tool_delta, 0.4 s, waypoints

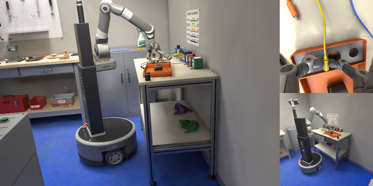R 118 366 2040, 16 99 0, 94 -15 -32, 7, tips 0 -17 157, 30 124 158, 0 13 159, -30 126 155. Base. Camera 1274, -2 30 95, 100 8 0

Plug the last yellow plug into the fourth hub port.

R538531481498501470493t500516490i500503497m500474482r500500500 B500500500
